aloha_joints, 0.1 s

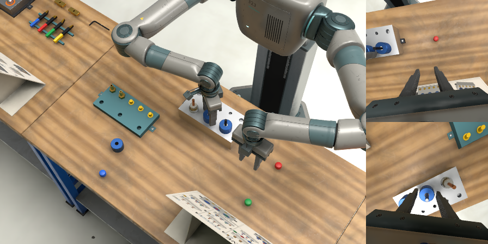R joints 83 18 -87 121 -96 94 137, 451 -5 88, 0 0 -100, -57 -82 0, 61. L joints 104 47 -102 114 -82 85 -115, 552 240 162, 0 0 -100, 0 100 0, 48. Torso joints 742. Base. Camera 1227 569 1701, -37 -34 -86, -62 78 -4
[1.819, 0.814, -1.779, 1.981, -1.427, 1.485, -1.999, 0.38, 1.453, 0.316, -1.526, 2.103, -1.668, 1.637, 2.384, 0.48, 0.742, 0.000, 0.000, 0.000]

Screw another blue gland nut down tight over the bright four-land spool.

[1.819, 0.814, -1.779, 1.981, -1.427, 1.485, -1.999, 0.38, 1.457, 0.315, -1.521, 2.101, -1.661, 1.640, 2.388, 0.46, 0.742, 0.000, 0.000, 0.000]
